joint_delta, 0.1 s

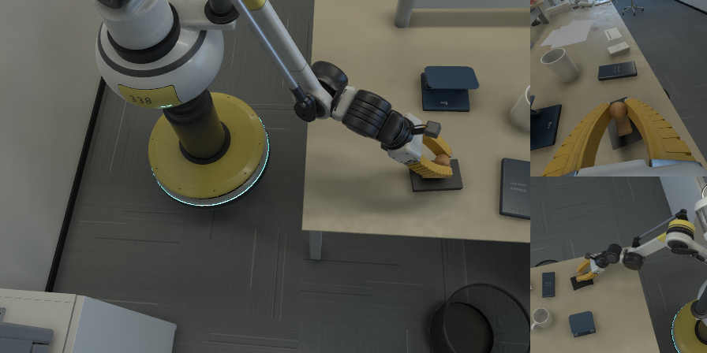R joints -62 56 149 24 49 146, 322 706 87, 5 72 -69, 100 -6 0, 23. Torso joints 108. Camera 752 439 1016, -38 -12 -92, -8 99 -10

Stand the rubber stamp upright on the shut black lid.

R495509499498497505491
